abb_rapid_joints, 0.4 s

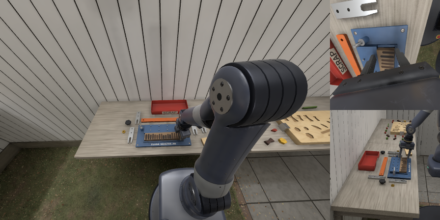R joints -7 19 123 1 29 83, 364 41 52, 15 3 -99, -96 -22 -15, 57. Torso joints 499. Base. Camera 18 151 673, 67 -2 -75, -4 -100 0
MoveAbsJ [-7.1,19.4,123.2,1.5,28.7,83.3], vmax, fine, tool0;
g_MoveTo 56.6;
Set_torso [499.2];
Set_base [0.0,0.0,0.0];

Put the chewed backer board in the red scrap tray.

MoveAbsJ [-7.4,23.8,116.7,-0.1,38.9,88.4], vmax, fine, tool0;
g_MoveTo 55.7;
Set_base [0.0,-0.1,0.0];
